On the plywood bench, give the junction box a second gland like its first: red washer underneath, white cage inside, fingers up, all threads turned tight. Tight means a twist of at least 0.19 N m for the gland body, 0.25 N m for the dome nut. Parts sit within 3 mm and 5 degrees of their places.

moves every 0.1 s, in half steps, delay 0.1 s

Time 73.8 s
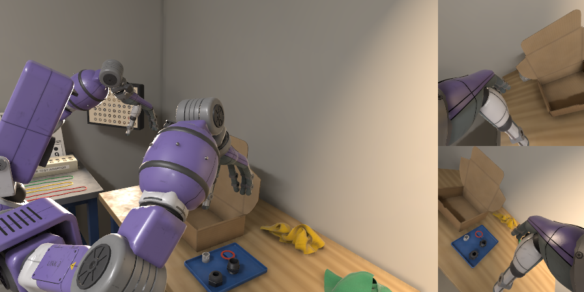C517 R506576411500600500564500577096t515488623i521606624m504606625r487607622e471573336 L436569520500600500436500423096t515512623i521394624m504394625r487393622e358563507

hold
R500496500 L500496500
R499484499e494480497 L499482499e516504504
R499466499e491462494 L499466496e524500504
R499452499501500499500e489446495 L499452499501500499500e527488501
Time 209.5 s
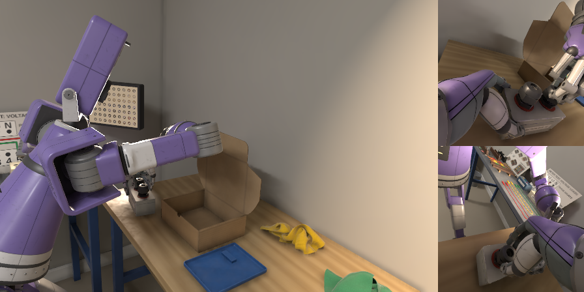C517 R434627532500600500401500515040t515519625i524574625m506574625r490540565e492560467 L424643551537554425410500456070t515496625i524410626m506411625r490457555e313607561

R500502500500386500500
R500502500499384499500
R500500500500386497500
R499500501500382497500e435520573
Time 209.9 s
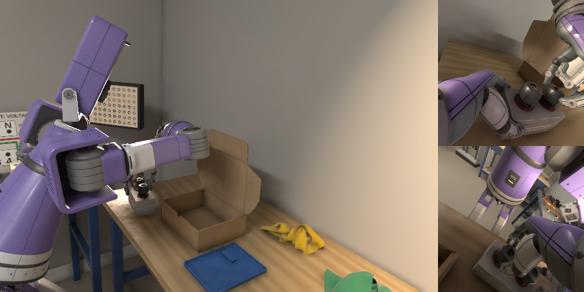C517 R434627532499600500421499439040t515519625i524574625m506574625r490540566e484568483 L424643551537554425410500456070t515496625i524410626m506411625r490457555e313607561

R500502500500382497500e440522559
R500502500500384497500
R501500501501384496500
R501500501501384496500
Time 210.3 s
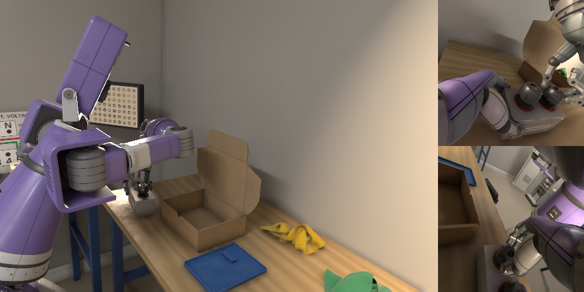C517 R434627532498600500492500400040t515519625i524574625m506574625r490540566e472571495 L424643551537554425410500456070t515496625i524410626m506411625r490457555e313607561

R500500500501384496500e471470519
R500500500501386499500
R501500501501386499500
R501500501501386499500t500502500i500499500m501499500
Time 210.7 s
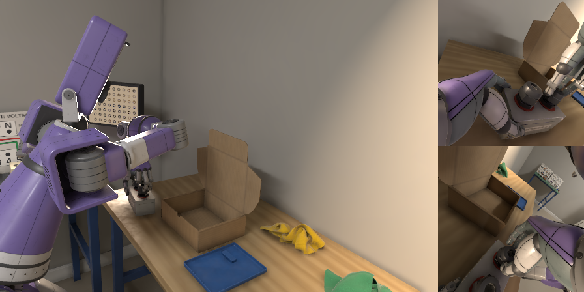C517 R434627532499600500568500426040t515519625i524574625m506574625r490540566e466567499 L424643551537554425410500456070t515496625i524410626m506411625r490457555e313607561

R500500500500386500500t500506500i500495500m501495500
R500500500500386500500m500495500e526480475
R500500500500418500500t500501500i500495500m500495500e531502477
R501500499500464500500i500495500m500501500
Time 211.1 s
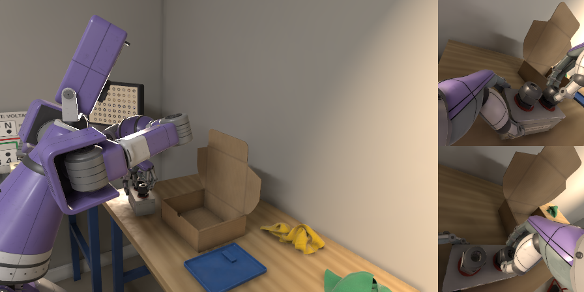C517 R434627532500600500600500497033t516522625i524570625m506571625r490540566e469561496 L424643551537554425410500456070t515496625i524410626m506411625r490457555e313607561

Rt499504499i500499500m500499500
Rt500513497i499496499m500495498r500500498
R500502500500534500500t500518496i499494498m500492498r500500497
R500500500500578500500t500515497m500493498r500500497
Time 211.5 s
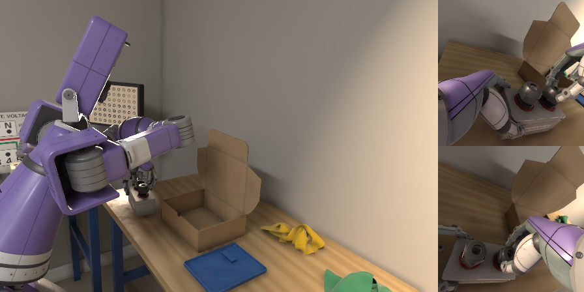C517 R434627532500600500600500504031t516523624i524568626m506570625r490540565e471562495 L424643551537554425410501456070t515496625i524410626m506411625r490457555e312607561

R500500500500608500500t501516496i499494498r500500497e465510528
R500500500500614500500t502518495i499493498m499492497r500500497e472502520
R500500500500614500500t502520495i499492498m499490497r500500497
R500500500499614501500t502521494i498491498m499489496r500500497e500522503
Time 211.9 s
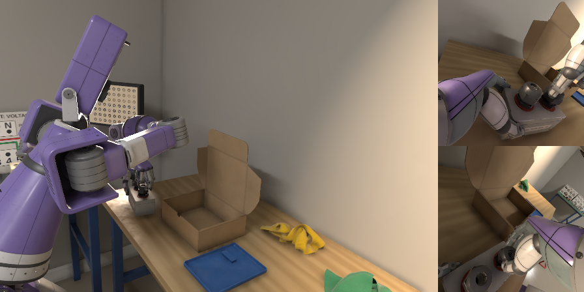C517 R434627532500600500577500436030t515525624i524568625m506570625r490540561e466565499 L424643551537554425410500456070t515496625i524410626m506411625r490457555e313607561

R500500500500616500500i498490498r500501497
R500500500500612500500t502521494
R499500499500614500500t502517496i499492498m500491497r500501498
R499500499500614500500t501514497i499493498m500492497r500501498
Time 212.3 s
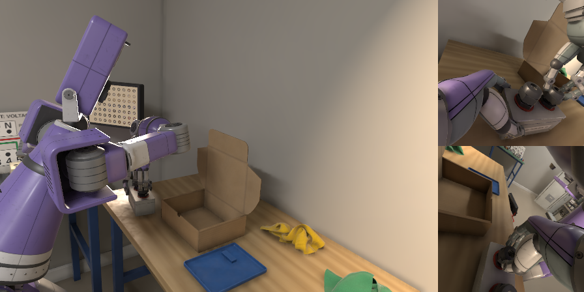C517 R434627532500600500505500400029t516525624i524568625m506570625r490541558e468569498 L424643552537554425410500456070t515496625i524410626m506411625r490457555e313607561

R500500500500616500500
R500500500500616500500r500501499e560504444
R499500501500614500500r500501500
R499500501500614500500m500492498
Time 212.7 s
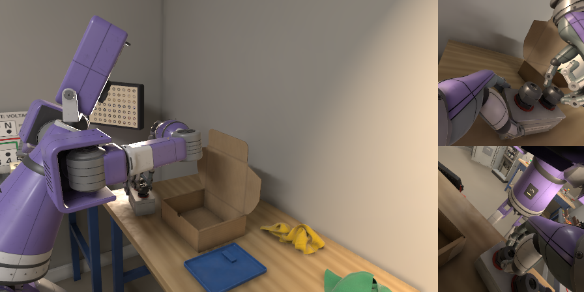C517 R434627532500600500430500429030t516524624i524568625m506570625r490542556e478572489 L424643552537554425410500456070t515496625i524410626m506411625r490457555e313607561

R499500501501614501500t500515496
R500500500501614501500t500518495i499491498m500491497
R501500501501614501500t500520495m500490497
R500500503500616500500t500518495m500491497e527432426
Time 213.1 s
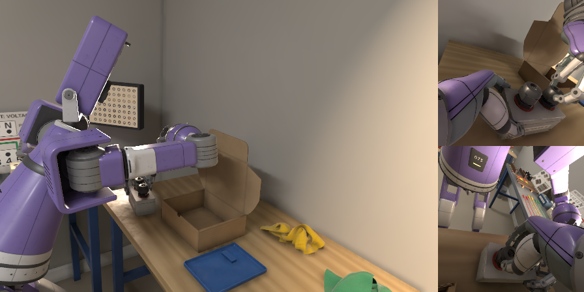C517 R434628531500600500400500501030t516525624i524568625m506570625r490543556e490570473 L424643552537554425410500456070t515496625i524410626m506411625r490457555e313607561

R500500503501596501500t500520495m500490497
R500500503501570501500t501521494i498490497m500489496
R499500501501552501500
R497500503500548500500t501520495i498491498m499490497e466406506
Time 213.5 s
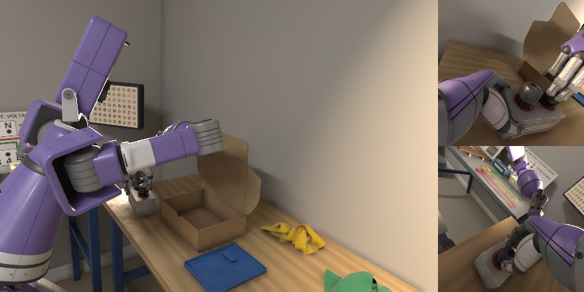C517 R434628531500600500419500559029t516524624i524568625m507570625r490543556e494557461 L424643552538554425410500456070t515495625i524410626m506411625r490457555e312607561

R497500503500540500500t500514497i499494499m499494498e433370527
R500500503500530500500t500503500i500499500m500499500e426382531
R503500503500518500500t500500499i500501500m501501500
Rt500499500i500502500m501502500
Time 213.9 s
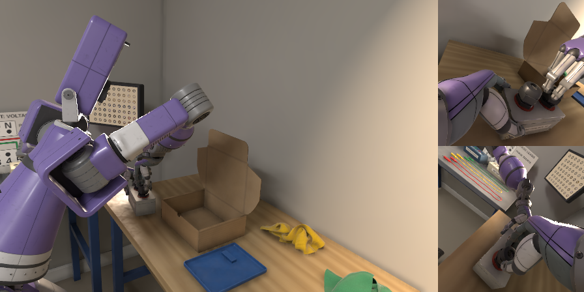C517 R434627532500600500437500578032t516523625i524568625m506570625r490543556e483535465 L424643551538554425410501456070t515496625i524410626m506411625r490457555e312607561

Rt500499500i500502500m500502500
Rt500499500i500503500m500503500
Rt500498500i500504500
R500500500t500498500
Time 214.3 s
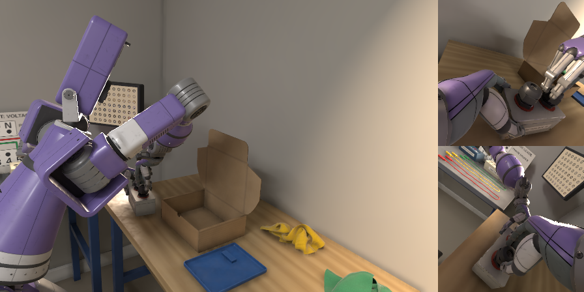C517 R434628532500600500438500579037t516520625i525571625m507573625r490543556e480532466 L424643551537554425410500456070t515496625i524410626m506411625r490457555e312607561

R500500500500490500500i500501500e517520494
R499500501500460500500i500501500r500499504e562590482
R500500500500430500500i499501500r500499505
R506502500500412500500t499500500r500499505
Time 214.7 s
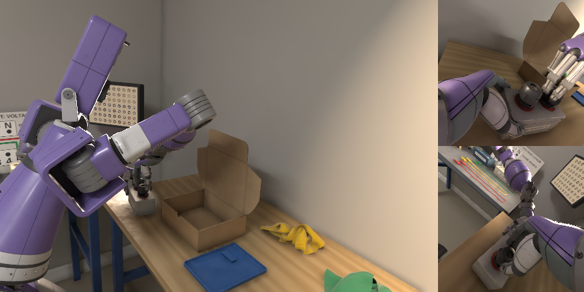C517 R433627532500600500425500566040t516519625i525574625m507574625r490542558e486539464 L424643551537554425410501456070t515496625i524410626m506411625r490457555e313607561

R503502500500398500500m499500500r500499505
R497500500500388500500r500499504
R497500500500382500500r500499503
R500500500500384500500
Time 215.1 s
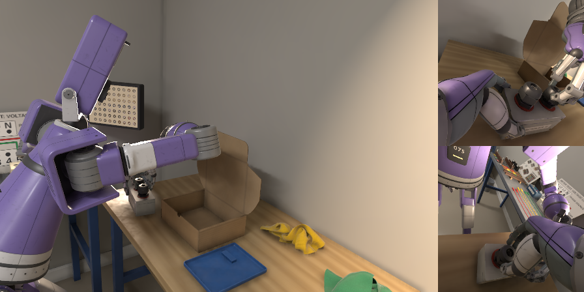C517 R434627532500600500400500498040t515519625i524574625m506574625r490541564e491563470 L424643551537554425410500456070t515496625i524410626m506411625r490457555e313607561

R500500500499386499500r500500501
R500500500499384499500 Lt501468496i498515499m500516497
R499502501500384497500e436514572
R500502500500384497500e439524563
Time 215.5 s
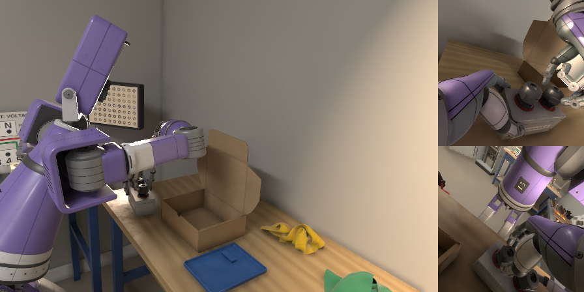C517 R434627532499600500433499426040t515519625i524574625m506574625r490540566e481568486 L424643551537554425410500456070t515496625i524411626m506411625r490457555e313606561

R500500500501386496500
R501500501501384496500
R501500501501382496500
R500500500500386497500e469474520
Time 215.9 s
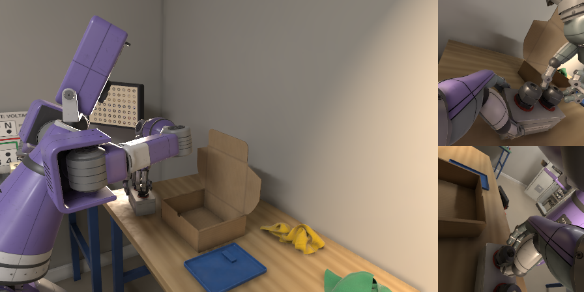C517 R434627532499600500508500400040t515519625i524574625m506574625r490540566e470571497 L424643551537554425410500456070t515495625i523410625m506411625r490457555e313606562

R500500500501384499500
R500500500501384499500
R500500500501384499500e504468493
R500500500500384500500t500506500i500495500m500495500
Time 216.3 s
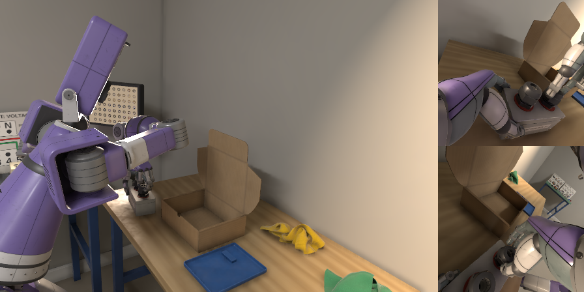C517 R434628532500600500579500439040t515519625i524574625m506574625r490540566e466566499 L424643551537554425410500456070t515495625i523410625m506410625r490457555e313607562

R500500500500386500500
R500500500500410500500t500506500i500495500m500495500e528498477
R500500500500454500500t500500499i500495500m501500500
R500500500500488500500t499506498i500498499m500498499
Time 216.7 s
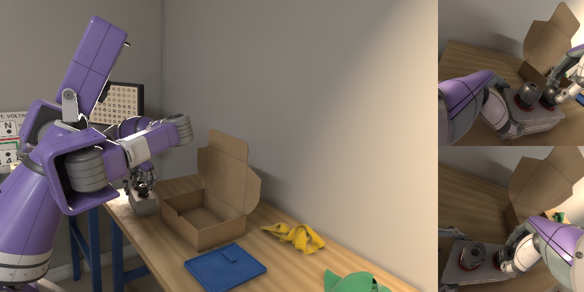C517 R434627532500600500600500504033t516522625i524570626m506570626r490540566e470561495 L424643551537554425410500456070t515495624i523410625m506410625r490457555e312606562

R500502500t500515497i499495499m500494498r500500498
R500500500500526500500t501521495i499492498m500491497r500500497
R500500500500570500500t500516497i499493499m500493498r500500497
R501502501500602500500r500500497e469516526
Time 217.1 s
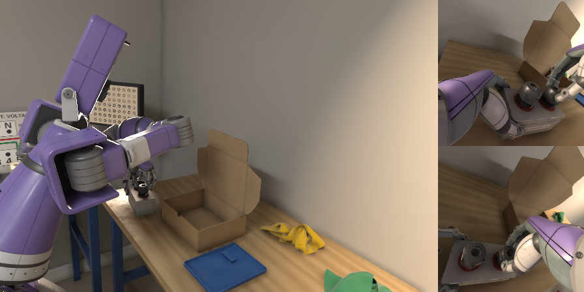C517 R434627532500600500600500493030t515524624i524569625m507570625r490541563e470563495 L424643551537554425410500456070t515495624i523410625m506410625r490457555e313606561

R501502501500612500500t502517496i499493498m499493498r500500497e476510519
R500500500500614500500t502519495i499492498m499492498r500500497e486512512
R500502500500616500500t503521494m500491497r500500497
R500502500500614500500t503522494i499491498m500490497r500501497
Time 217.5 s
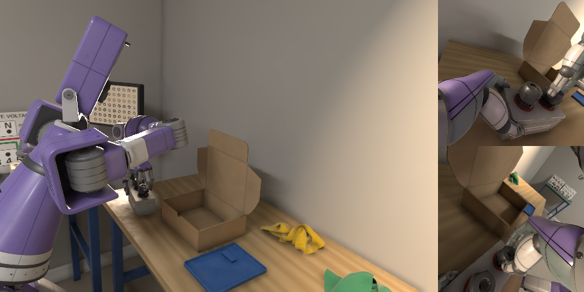C517 R434627532500600500565500424030t514524624i524569625m506570625r490541560e466566499 L424643551537554425410500456070t515495624i523410625m506411625r490457555e313606562

R500502500501614501500
R500502500501616501500r500501498e532516478
R500502500501614501500
R500502500500614500500
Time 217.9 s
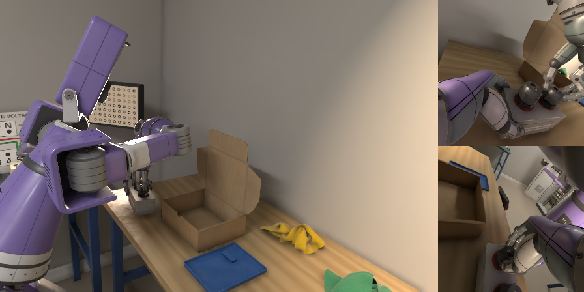C517 R434628532500600500489500401030t515524624i524569625m506570625r490542557e469570497 L424643552537554425410500456070t515495624i523410625m506410625r490457555e313606562

R500502500500616500500r500501499
R500502500500614500500
R500502500501616499500
R500502500501614499500e562490415
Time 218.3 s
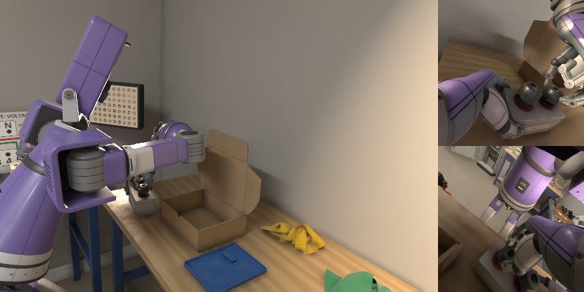C517 R434628532500600499419500441030t516524624i524569625m506570625r490543555e481572487 L424643552537554425410500456070t515495624i523410625m506410625r490457555e313606562

R500502500503614500500
R500502500503614500500
R500502500500614500500e533438420
R500502500500600500500
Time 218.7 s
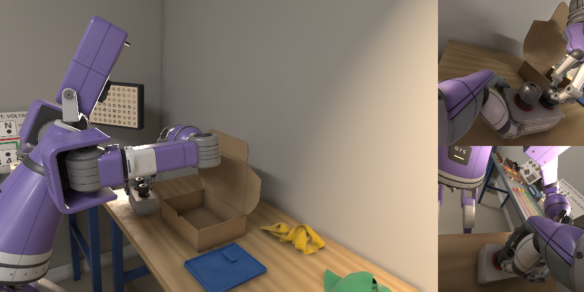C517 R434628532500600500402500518030t516524625i524569625m506569625r490543555e492569469 L424643551537554425410500456070t515495624i523410625m506410625r490457555e313606562

R500500500501572501500
R497500500501552501500e488434486
R499502501500546500500e475416500
R496502501499542499500t502519495i499492498m500492498e444384524
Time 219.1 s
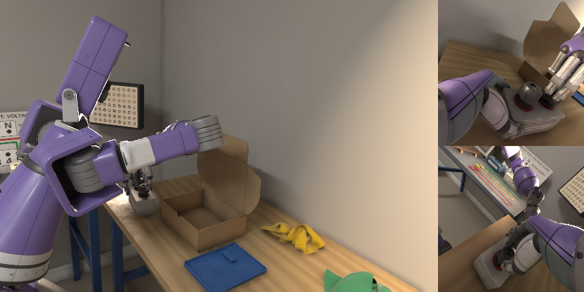C517 R434628532500600501423500564030t516524625i524568625m506569625r490543555e493554461 L424643551537554425410500456070t515495624i523410625m506410625r490457555e313606562

R497500500499532501500t501508498i499497499m500497499e428384531
R501500501499520501500t501500500i500501500m500501500
R503502503499510499500t501499500i500502500m500501500
Rt500499500i500502500m500502500
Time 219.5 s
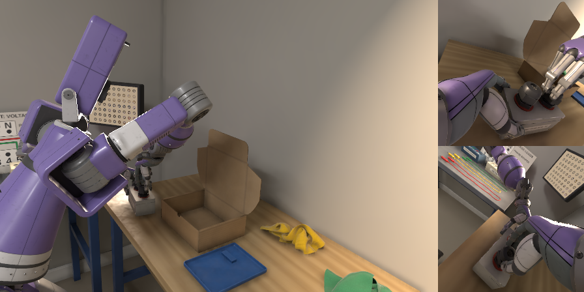C517 R434628532499600500437500578033t516522625i524570625m506570625r490543555e482534465 L424643551537554425410500456070t515495624i523410625m506410625r490457555e313606562

Rt500498500i500502500m500502500
R500500500500500500500t500497500i500504500m500504500
Rt500497500i500503500
R500500500500498500500m500501500r500499503
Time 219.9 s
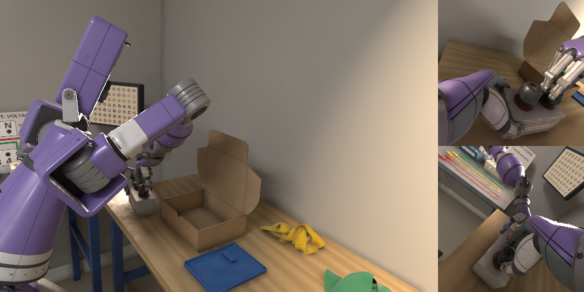C517 R434628532500600500438500578039t516520625i524573625m506574625r490543555e481532466 L424643551537554425410500456070t515495624i523410625m506410625r490457555e313606562

R499500501500474500500r500499505e544560486
R499500501500440500500r500498505
R503500500500418500500r500499503
R504500499500402500500t500501500r500499503
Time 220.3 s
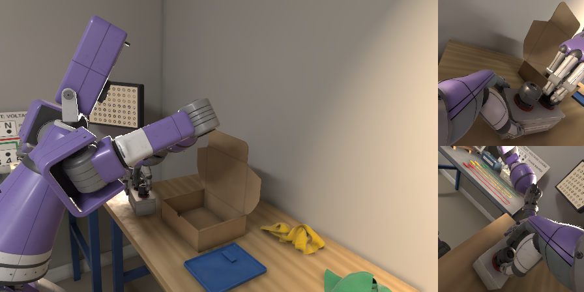C517 R434628532500600500419500559041t516518625i524574625m506574625r490541561e488544464 L424643551537554425410500456070t515495624i523410625m506410625r490457555e312606562

R500500500500392500500r500500503
R497502500500386500500r500500503
R500502500500384500500r500500503
R500500500500386500500
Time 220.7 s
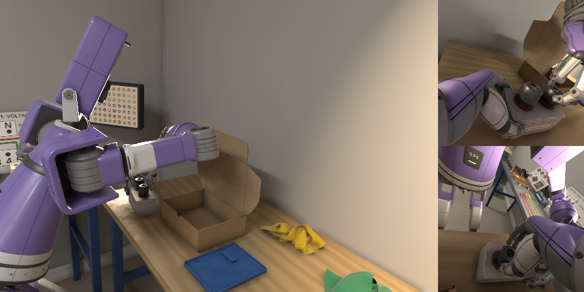C517 R434628532500600500401500487040t516519625i524574625m506574625r490541564e490565472 L424643551537554425410500456070t515495624i523410625m506410625r490457555e313606562

R497500500499382499500m500501501
R497500500500386497500
R499502501500384497500e436524569
R501502501500384497500
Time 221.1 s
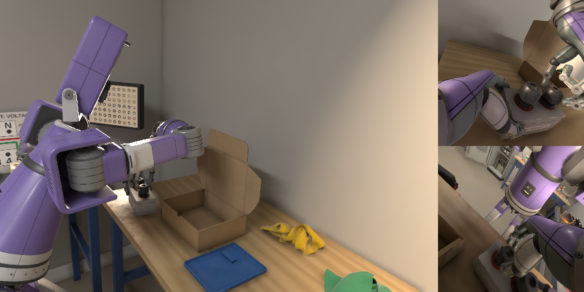C517 R434628532499600500442500419040t516519625i524574625m506575626r490540566e479569488 L424643551537554425410500456070t515495624i523410625m506410625r490457555e313606562

R501502501500384497500
R500498500501384496500
R500500500501384496500
R500500500503384497500e473468516
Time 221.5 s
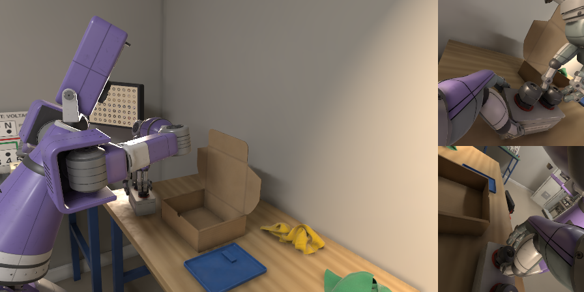C517 R434628532499600500520500402040t516519625i524574625m506575626r490540566e469571498 L424643551537554425410500456070t515495624i523410625m506410625r490457555e313606562

R500500500501384499500
R500500500500386500500
R500502500499384499500t499504500i500496500m500496500
R501500501500388500500t499506500i500495500m500494500
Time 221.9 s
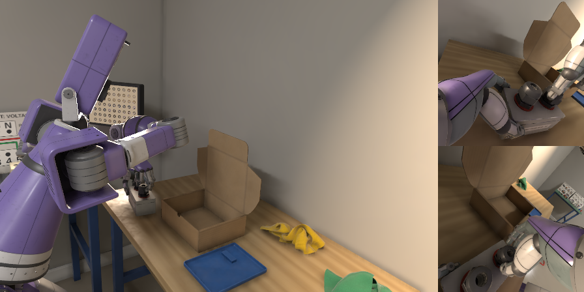C517 R434628532500600500586500449040t516519625i524574625m506575626r490540566e466565499 L424643551537554425410500456070t515495624i523410625m506410625r490457555e313606561

R500500500500396500500i500495500m500494500e533494474
R500498497500436500500t500500499i500495500m500497500
R499500499500474500500t500502499i499499500
Rt500511498i499496499m500495498r500500499
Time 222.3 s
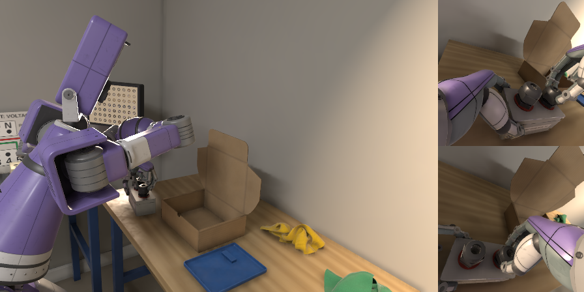C517 R434628531500600500600500505033t516522624i524569626m506570626r490540566e471562495 L424643551537554425410500456070t515495624i523410625m506410625r490457555e313606562

R499502501500510500500t501519496i499492498m500491497r500500497
R499500501500552500500t501523494i499489497m500488496
R500500500500592500500r500500497
R501502501500610500500t503519495i498491498m500489496r500500497e474514522
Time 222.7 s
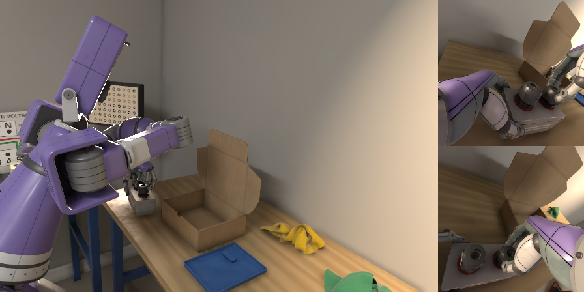C517 R434628532500600500598500483030t514524624i524568625m506570626r490540563e470563496 L424643551537554425410500456070t515495624i523410625m506410625r490457555e313606562

R501500501500614500500t504521494i498490497m499488495e480506514 Lt502469496i500515500m499516498
R500500500500616500500t505522494r500500497
R500500500500614500500
R500500500500614500500r500501497e517516488
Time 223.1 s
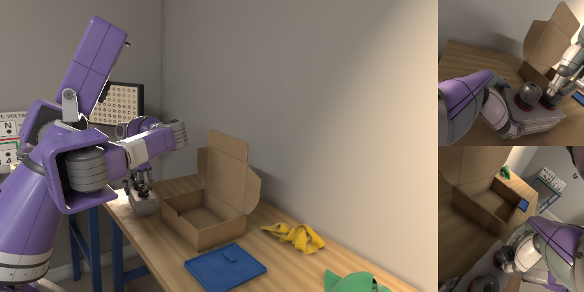C517 R434628532500600500554500416030t514524624i524568625m506569625r490541559e465567500 L424643551537554425410500456070t515495624i524410625m506410625r490457555e313606562

R500500500501614499500
R500500500501614499500
R500500500500616500500i498489497r500501499
R503500500501614501500t503515496i498492498m500492497
